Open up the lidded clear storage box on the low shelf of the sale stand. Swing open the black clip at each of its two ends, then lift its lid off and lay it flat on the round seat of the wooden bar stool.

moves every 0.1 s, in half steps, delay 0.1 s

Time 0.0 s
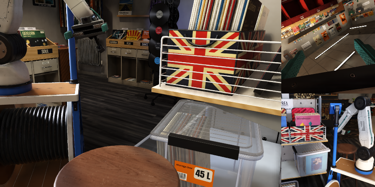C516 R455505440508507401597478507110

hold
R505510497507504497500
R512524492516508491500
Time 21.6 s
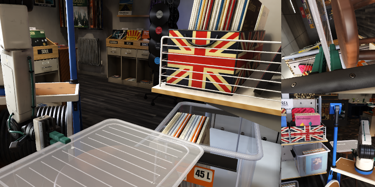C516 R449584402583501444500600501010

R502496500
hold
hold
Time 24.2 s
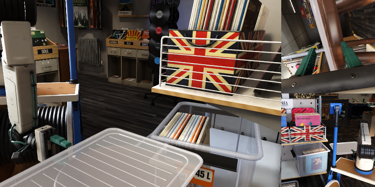C516 R449593402583500444500600500056

R454500530505500505500
R444502538505500507500
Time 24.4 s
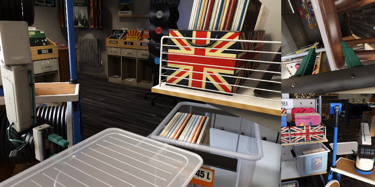C516 R446593404583502444498600501056

R444502538505500507500
R449502534505500507500
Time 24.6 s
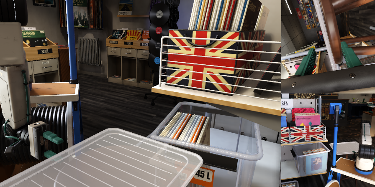C516 R439593408583506444495600503056

R462502524503500505500
R476500515
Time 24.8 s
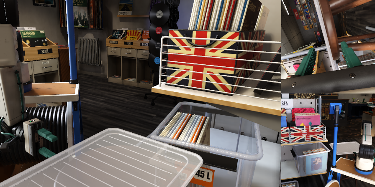C516 R433594412583509444492600505056

R490500508
R497500503502500500500
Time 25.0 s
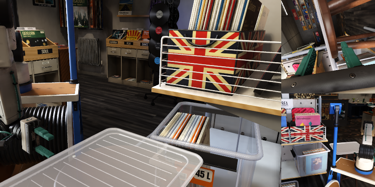C516 R431594414582510444492600505056

hold
hold
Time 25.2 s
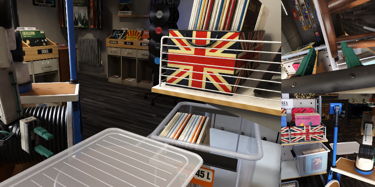C516 R430594414582510444492599506056

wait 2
R500502500
R498502500
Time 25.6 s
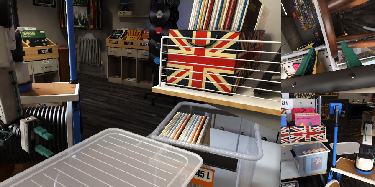C516 R430594414582510444492599506056

hold
hold
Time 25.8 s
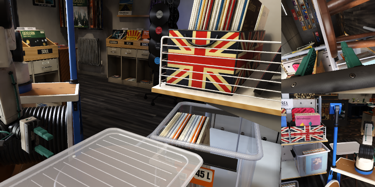C516 R430594414582510444492599506056

hold
hold
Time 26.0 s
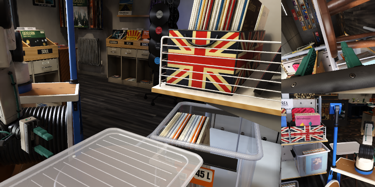C516 R430594414582510444492599506056

hold
hold
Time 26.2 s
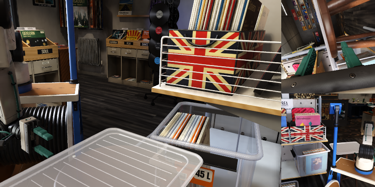C516 R430594414582510444492599506056

hold
hold
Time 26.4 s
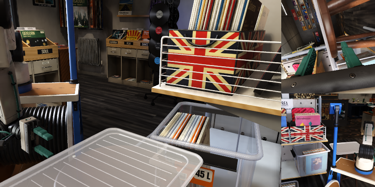C516 R430594414582510444492599506056

hold
hold
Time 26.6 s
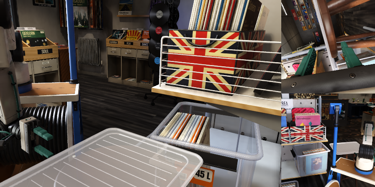C516 R430594414582510444492599506056

done
